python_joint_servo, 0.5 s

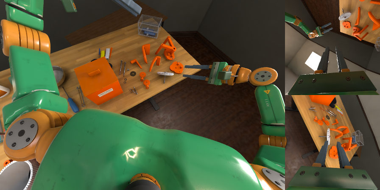R joints 36 52 -28 96 -79 65 -94, 435 -111 128, 32 77 -55, 80 9 60, 29. L joints 94 47 -51 66 122 -93 -4, 438 126 335, 18 -82 -54, 66 51 -55, 21. Torso joints 856. Camera 111 15 501, 38 10 -92, 26 -97 0
right.servo_j([0.630, 0.902, -0.492, 1.679, -1.380, 1.133, -1.636])
right.gripper.move(0.029)
left.servo_j([1.642, 0.819, -0.895, 1.144, 2.125, -1.620, -0.065])
left.gripper.move(0.021)
torso.move(0.856)

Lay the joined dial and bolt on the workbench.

finish()
